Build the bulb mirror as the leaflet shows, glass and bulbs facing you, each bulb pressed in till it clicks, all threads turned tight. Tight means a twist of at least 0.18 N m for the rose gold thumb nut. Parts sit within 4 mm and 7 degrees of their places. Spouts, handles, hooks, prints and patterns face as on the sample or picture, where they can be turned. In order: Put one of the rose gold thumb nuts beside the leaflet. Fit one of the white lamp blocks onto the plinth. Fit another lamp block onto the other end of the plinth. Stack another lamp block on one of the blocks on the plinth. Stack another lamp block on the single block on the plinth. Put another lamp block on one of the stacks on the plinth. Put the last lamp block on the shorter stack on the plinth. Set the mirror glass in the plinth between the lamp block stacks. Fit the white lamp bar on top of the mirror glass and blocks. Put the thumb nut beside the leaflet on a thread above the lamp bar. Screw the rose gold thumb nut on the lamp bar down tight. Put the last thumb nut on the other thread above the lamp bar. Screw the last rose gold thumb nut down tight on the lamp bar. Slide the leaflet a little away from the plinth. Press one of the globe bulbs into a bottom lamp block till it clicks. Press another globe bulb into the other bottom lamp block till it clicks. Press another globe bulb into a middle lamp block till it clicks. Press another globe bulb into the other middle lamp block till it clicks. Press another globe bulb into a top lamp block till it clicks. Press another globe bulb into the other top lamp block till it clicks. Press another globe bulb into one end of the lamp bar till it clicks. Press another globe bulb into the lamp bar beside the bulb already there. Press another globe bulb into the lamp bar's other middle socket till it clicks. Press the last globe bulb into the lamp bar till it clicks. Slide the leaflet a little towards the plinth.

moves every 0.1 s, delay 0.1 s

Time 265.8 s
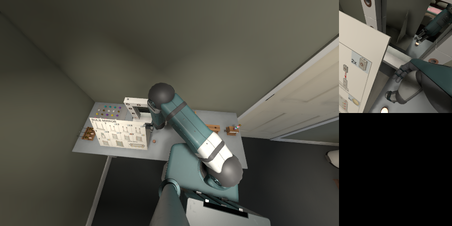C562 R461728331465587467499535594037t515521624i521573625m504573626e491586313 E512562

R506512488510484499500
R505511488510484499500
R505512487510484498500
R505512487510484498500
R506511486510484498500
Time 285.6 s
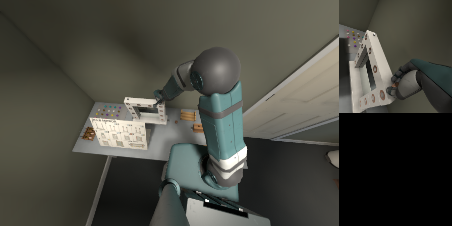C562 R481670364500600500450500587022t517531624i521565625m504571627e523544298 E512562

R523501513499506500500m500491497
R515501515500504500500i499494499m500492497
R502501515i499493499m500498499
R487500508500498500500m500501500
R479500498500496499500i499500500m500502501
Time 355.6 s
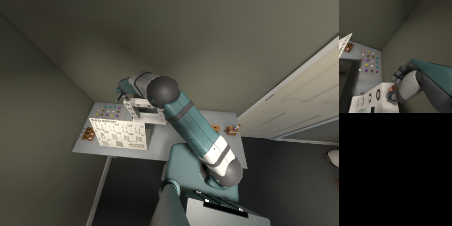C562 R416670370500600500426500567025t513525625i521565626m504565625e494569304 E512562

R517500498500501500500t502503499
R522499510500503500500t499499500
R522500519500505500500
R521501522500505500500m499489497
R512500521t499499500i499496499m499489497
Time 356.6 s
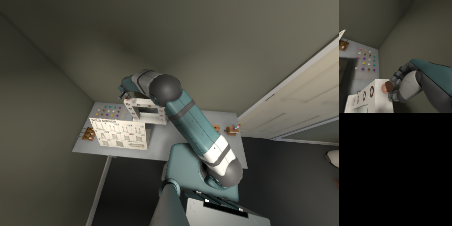C562 R419670374500600500428500570026t506523624i521564625m504564625e495569306 E512562

R492499480t511509500
R503500484500499500500t508510499
R508500492t502503500
R506499498t499500500
Rt498498500m500498500
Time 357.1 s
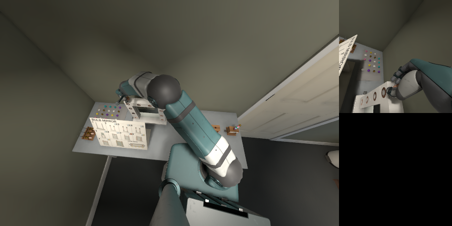C562 R418670367500600500426500567021t517530624i521564626m504568626e495566302 E512562

R501500501m500496499
R504500502500501500500t499499500m500496499
R511500507500502500500m500496499
R518499513500504500500m499495499
R522499519500505500500m499492498
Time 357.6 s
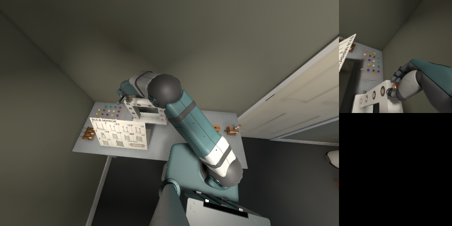C562 R420670369500600500427500568024t515529624i521564626m506571627e496566303 E512562

R523500522500505500500m498488497
R513500521m500488496
R498500515i498492498m500498499
R485500503500499500500m500503501
R479501491500497500500i500500499
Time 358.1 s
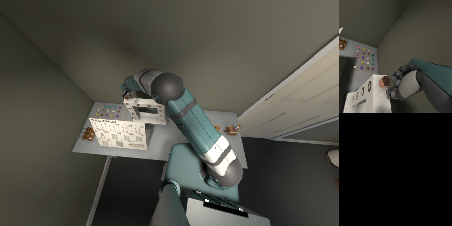C562 R423670377500600500430500572019t515529624i521564625m504561624e497568306 E512562

R481499484500496500500i500501500m500503501
R484499479500496500500t508504500
R492499480501497501500t512509500
R504500485t509511499
R517500498500502500500t502503499
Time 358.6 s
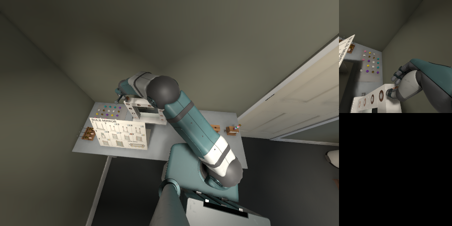C562 R417670369500600501426500567022t516528625i521565625m504565626e495568304 E512562

R522499510499504500500t499500500
R522500518499505500500t497498500
R521501521500505500500m499489496
R512501522t499499500m500489496
R498500516i499492499m500496499
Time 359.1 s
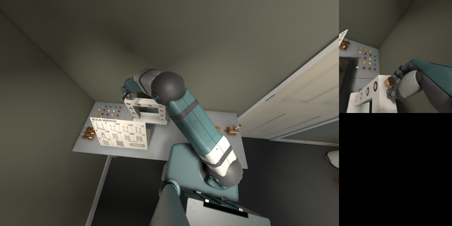C562 R425670374499600500430499572023t515529624i521570626m504565625e498565305 E512562

R486499503500499499500m500501500
R480500491500497499500i500499500m500502501
R481499483500496500500m500502501
R483500479500496500500t508503500
R492500479t513507500
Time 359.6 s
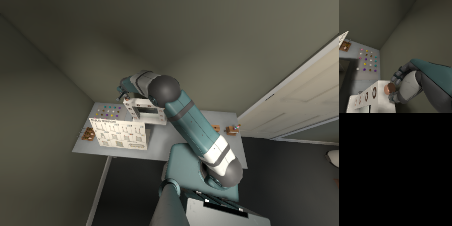C562 R416670371500600500427501568028t509521625i521564625m504565625e493569304 E512562

R503500485t510510499
R516500498500501501500t503504500
R522499510500503500500t499500500
R523500518500505500500t497499500
R521500522500505500500m499490497
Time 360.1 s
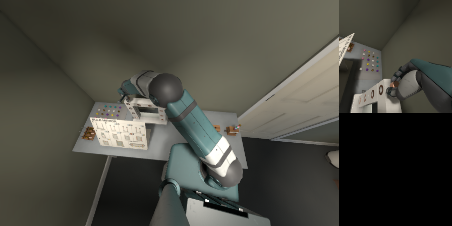C562 R422670370500600500428500569025t517530624i522565626m505573628e497565303 E512562

R513500523m500489496
R503501521m500492497
R489500506500499500500i499496499m500499500
R480501490500497500500i500499500m500502501
R479500481500496500500
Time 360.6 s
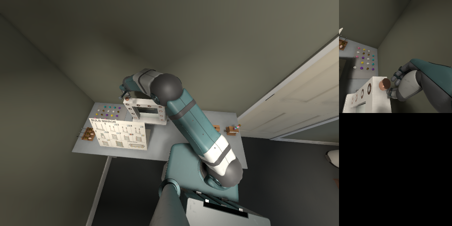C562 R421670376500600500429500571020t512528624i521564625m504562624e496569306 E512562

R483499478500496500500t508502500
R492499479t514506501
R502500483t516509500
R515500497500502500500t505504500
R523499511500504500500t500501500
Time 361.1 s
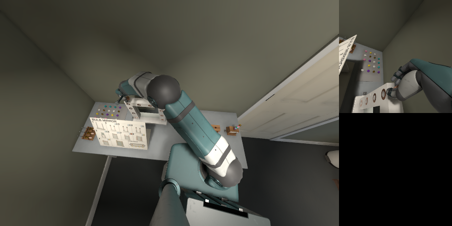C562 R419670368500600500426500568021t518530624i521564626m505568626e496566303 E512562

R523500519500505500500t497499500
R523501526500505500500m498493498
R516501527499504500500m498489497
R504500520m499494498
R487499503500499500500m499499500
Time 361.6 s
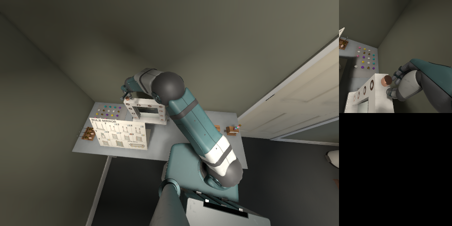C562 R424670376500600500430500572021t516529624i521566626m505564625e497567305 E512562

R479501490500496499500m500501500
R479500483500495500500
R483499479500496501500t507503500
R492499478t514507500
R503500483t513511499
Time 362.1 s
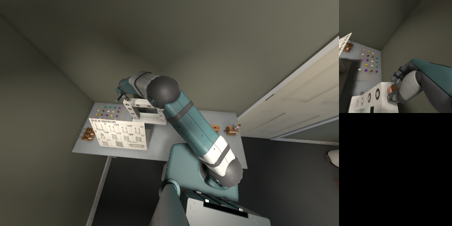C562 R416670370500600500426500567026t511523625i521564626m504564625e493569304 E512562

R516500498500501500500t504504500
R523499511500503500500t499500500
R523500519500505500500m499496499
R523501525499505500500m498492498
R514500524499504500500i499498499m499488497
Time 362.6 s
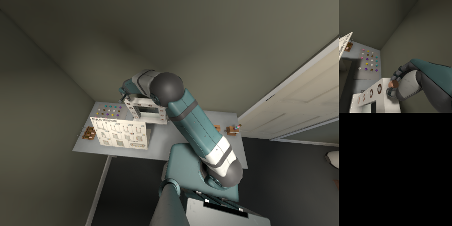C562 R423670372500600501429499570026t516529624i523570627m505571627e498565304 E512562

R502499519t499500500i498493498m499495498
R494499509m499500500
Ri500499500m500502501
R499500500
hold
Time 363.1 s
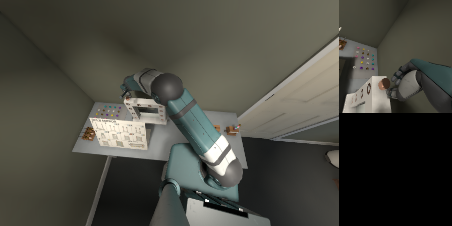C562 R423670378500600500431500572020t515529624i521564625m504564625e498569307 E512562

hold
hold
R495500490500498500500
R492500481500496500500i500501500
R494499485
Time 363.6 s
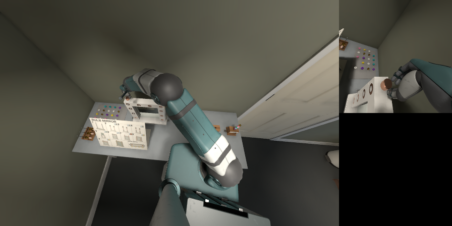C562 R422670375500600500429500571021t513528624i521564625m504565626e497568306 E512562

Rt503501500
Rt503502500i500498500
hold
Rt503496500i500504500m500506500
R500500499t502494499i500506499m500507499
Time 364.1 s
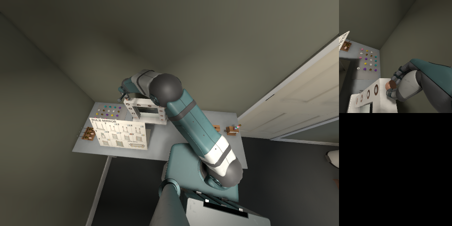C562 R420670373500600500428500570024t515527625i521566626m504565626e496567305 E512562

Rt502494499i500507499m500506500
Rt499497500i500503500
hold
R501500501
R501500501501499499500
R500501500503494497500
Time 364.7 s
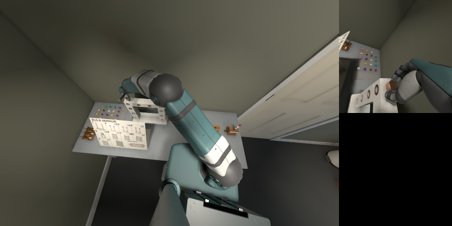C562 R421670373500600500428500570036t516521624i521572626m504572626e496567305 E512562

R499501498506490495500
R499502497507487494500
R499502497508487494500
R499502498508487495500
R499502498508488495500
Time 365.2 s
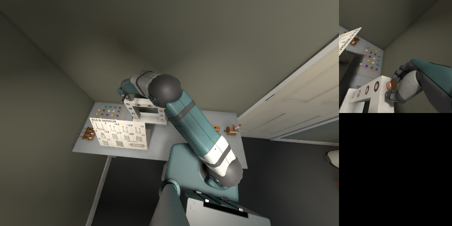C562 R421671372507599511417500555035t516521625i521572626m504572626e495567304 E512562

R500501498505492497500
hold
R500500500
hold
Rt500506500i500494500m500495500
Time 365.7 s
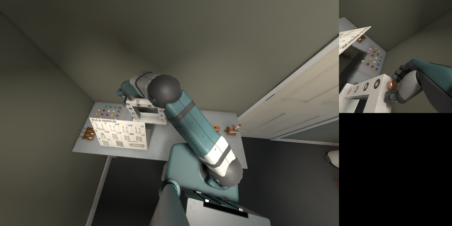C562 R420671372510598519411500545035t516521625i521572626m504572626e495567304 E512562

hold
R500501499t500506500i500494500m500494500
Rt500505500i500500499m500494500
Rt499502500i500502500m500494500
Rt500499500m500494500
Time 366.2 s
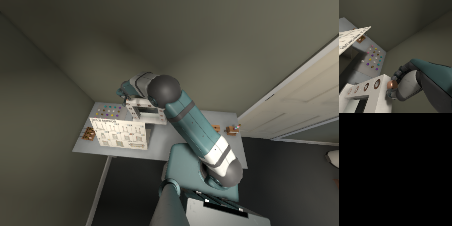C562 R420671372510598519411500545023t515528625i521567625m504565626e495567304 E512562

Rt501511497i500491498m500496498
Rt502523492i499483495m500493496
Rt504533487i499478493m501490495
Rt503528489i499484495
Rt502522493i500488497m501492497
R500500501499501500500
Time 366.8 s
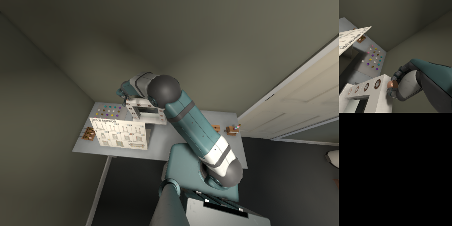C562 R420672372510598519411500545018t516530624i521563625m504564625e495567304 E512562

R500500501496505502500
R501500502493510504500
R501500502492513505500
R501500502492514506500t504525491i498487495m500490496
R501500502492514506500t505528489i498485494m500489495
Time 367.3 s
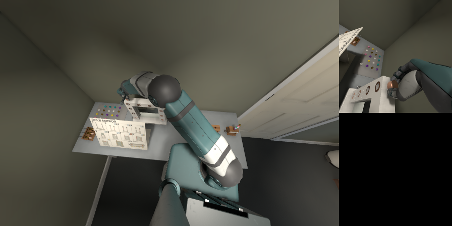C562 R420672372506599508419500558019t513530624i522562625m504564625e495568304 E512562

R502500503493514506500t507531487i498484494m500488495
R502500503493514507500i499484494
R503499503493514507500t510531487
R504499504494514507500
R503499504495513507500
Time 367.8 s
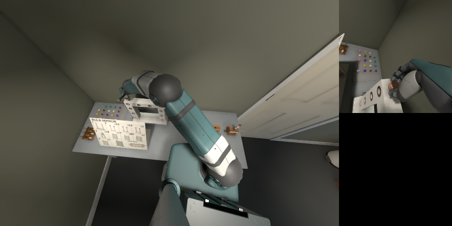C562 R420672372493600494438500578017t509531623i522561625m504564625e496568305 E512562

R503499503497508505500t513530487
hold
Rt516530488m501487495
R502499503499501500500
hold
Rt517530487i497484493
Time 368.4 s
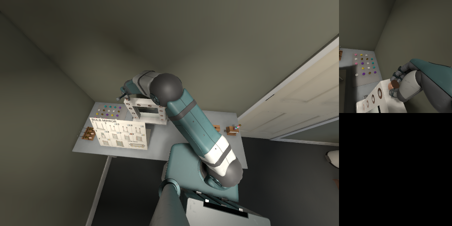C562 R420672372488599492443500582017t509531623i523561625m504565625e497567305 E512562

Rt513523492i498488495m500490496
Rt505508498i499496499m500496499
Rt500499500i500501500m500501500
Rt500497500i500503500m500503500
R502500502t500496500i500505500m500505500
Rt504492500i499509500m500508500
R500500500t505492500m500505500
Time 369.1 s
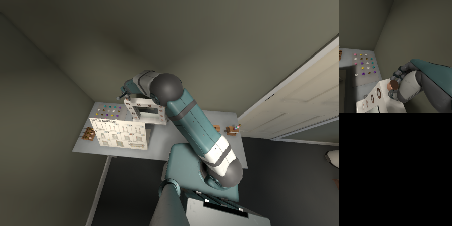C562 R420671372488599491444500583024t509527623i523565625m504567625e497567305 E512562

Rt505496501i498504500
Rt503499501
hold
R500499500501499500500t501501500
R500499499503494497500
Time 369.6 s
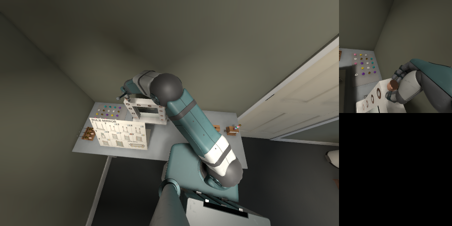C562 R420672373488599491444500583036t514521624i521572625m504572625e496568305 E512562

R499500499505489494500
R499500499506487493500t501500500
R499500499506487493500
R499500498506487493500
R499500498507486493500
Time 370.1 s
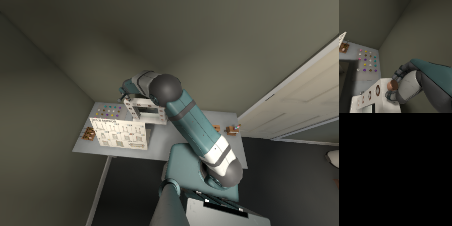C562 R420672372498600499430500571035t515522624i521572625m504572625e496568305 E512562

R499500498508486494500
R500500498508487494500
R500500498508487495500
R500500498508488495500
R500500499505492497500
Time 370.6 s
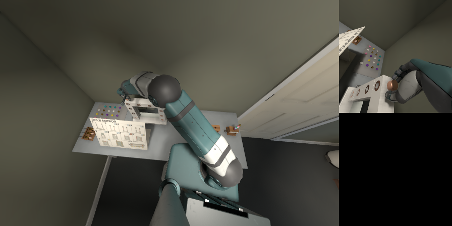C562 R420672372508599514414500551035t515522624i521572625m504572625e495568304 E512562

R500500499
hold
hold
Rt500505500i500496500m500495500
R500499500
Ri500496500
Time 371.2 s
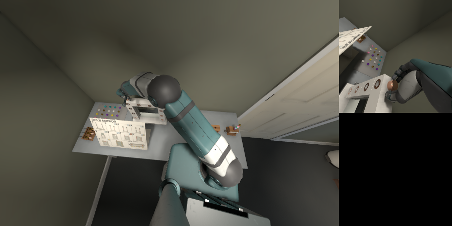C562 R420672372510598519411500545034t515522624i521571625m504571625e495567304 E512562

Rt500504500i500502500m500495500
Rt500504500i500503500m500495500
Rt500504500
Rt499500500i500500501m501500500
Rt501511497i500492499m500497499
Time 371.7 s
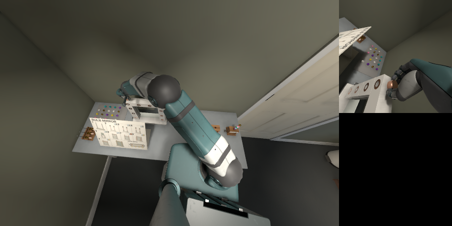C562 R420671372510598519411500545025t515528625i521571625m504564625e495567304 E512562

Rt502523492i499484496m500493497
Rt503532487i499479493m500489495
R499500500499501501500t503529488i499484494
R499499501496506502500t503530488i500484494m501488495
R500499502493511504500i500485495
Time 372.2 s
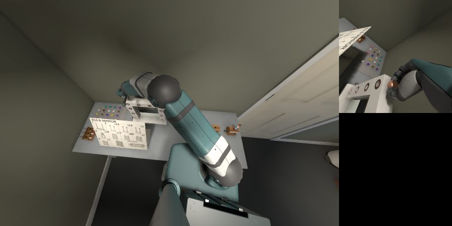C562 R420672372509598518412500547018t515531624i520564624m504564625e495567304 E512562

R500499503492513505500
R500499502492513506500
R501499502493514506500
R501499503493514507500
R502499503493514507500t508531487
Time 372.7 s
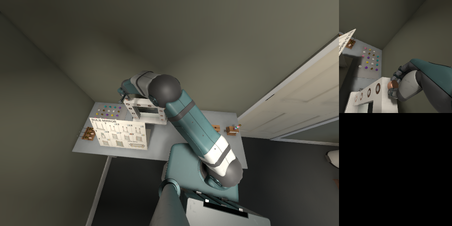C562 R420671372502600502425500566018t512530624i522562624m504564625e495568305 E512562

R502499503493514507500
R502499503494514507500
R503499503494513507500t512531487m501487495
R503499503496509505500
R502499503
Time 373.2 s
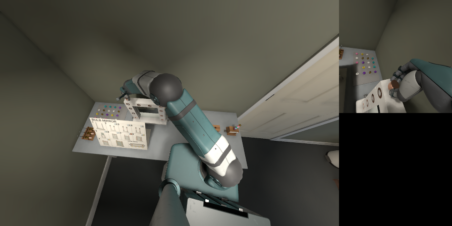C562 R420671372489599492443501582017t508531623i523562624m504565625e496567305 E512562

Rt515530487m500486495
hold
Rt513523492i498490496m500489496
Rt504508498i499497499m501496499
Rt500499500i500501500m501501500
Rt500497500i500503500m501503500
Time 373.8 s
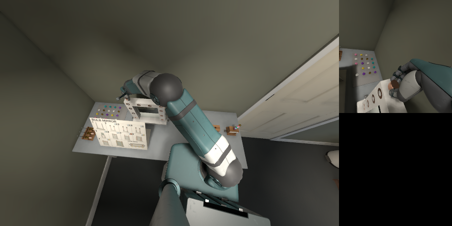C562 R420671372488599491444500583018t508530623i523563624m504565625e497567305 E512562

Rt500496500i500505500m500506500
R501500500t503492500i499509500m500507500
R500500499t506492500m500504500
Rt506495501i499503501
Rt504499501i499500501
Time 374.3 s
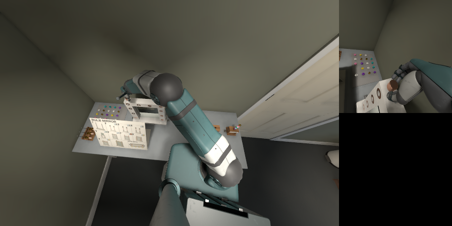C562 R420671372488599491444500583036t512521624i522572625m505572625e497567305 E512562

R500500500
hold
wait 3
R501496500
R501491500
R500482500
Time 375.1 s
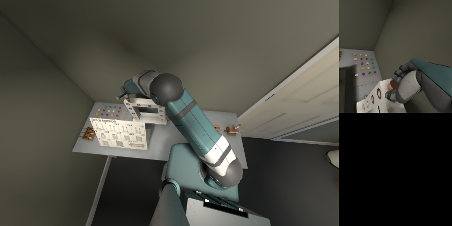C562 R420671372488599491444500583035t515521625i521572626m505572625e497567305 E512562

R500477500
R498482498497503501500
R495490496494507502500
R489496491491510503500
R485501486489512504500
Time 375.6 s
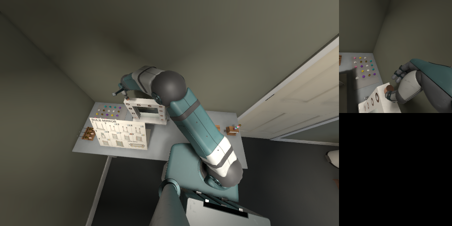C562 R419662372486598488448503585035t515521625i521572626m505572625e498563303 E512562

R484505482489512504500
R484508479488512503500
R484511478488513502500
R484514478488513502500
R485516477489513502500
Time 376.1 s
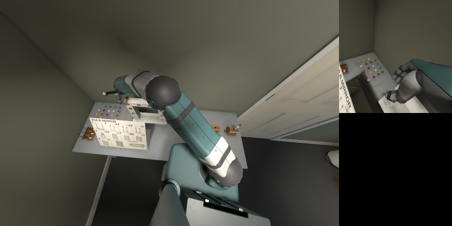C562 R411665361475593472468520593035t515521625i521572626m505572625e493566301 E512562

R486517477489513501500
R488518478489514501500
R491520479490514501500
R494520482491514500500
R496519484491513499500
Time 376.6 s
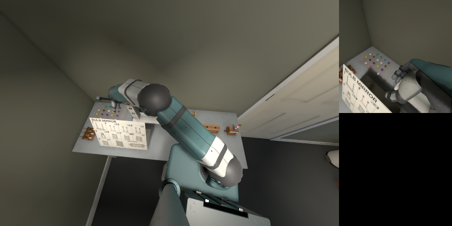C562 R403675349465585461491538592035t515521625i521572626m505572625e488572299 E512562

R498517487493512499500
R499513491495509500500
R500509494497506500500
R500505496498504500500
hold
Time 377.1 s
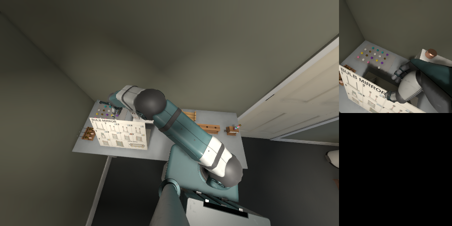C562 R402683343457581459510549586035t515521625i521572626m505572625e484576298 E512562

hold
R501500500
hold
hold
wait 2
R500503498
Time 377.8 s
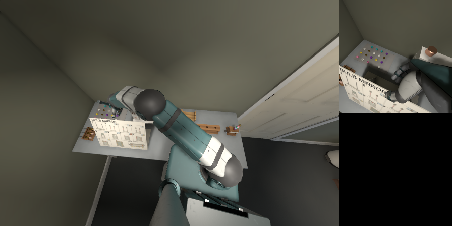C562 R402683342457580459510550586035t515521625i521572626m505572625e484576298 E512562

R499507496
R499511493500499500500
R499515491500498499500
R499517490
R499516490500499500500
